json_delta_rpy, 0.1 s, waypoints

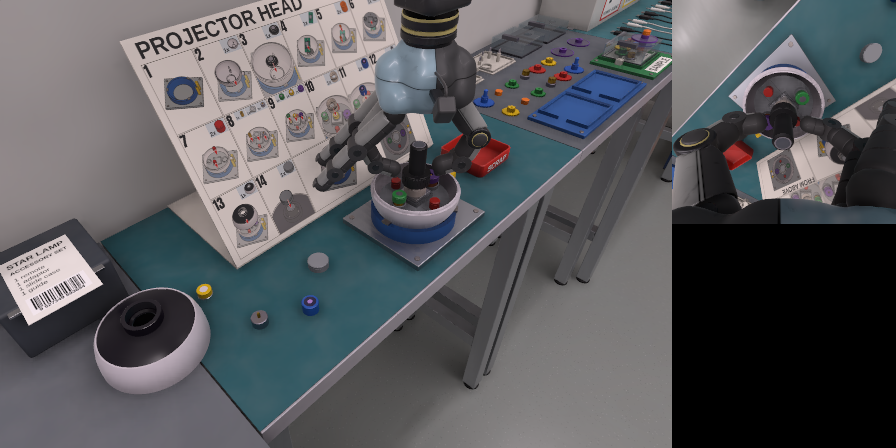R 555 -380 86, 0 -1 -100, 77 64 0, 40, tips 0 -33 157, 30 124 157, 0 30 160, -30 122 160. Camera 313 72 439, 49 -57 -66, -78 -62 -4

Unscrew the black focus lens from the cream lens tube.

{"arm": {"position": {"x": 0.0, "y": 0.0, "z": 2.0}, "rotation": {"roll": 0.2, "pitch": 0.0, "yaw": -36.8}, "thumb": {"thumb_x": 0.0, "thumb_y": 0.1, "thumb_z": 0.1}, "index": {"index_x": 0.0, "index_y": 1.0, "index_z": -0.1}, "middle": {"middle_x": 0.0, "middle_y": 0.1, "middle_z": -0.1}, "ring": {"ring_x": 0.0, "ring_y": 3.6, "ring_z": -3.5}}}
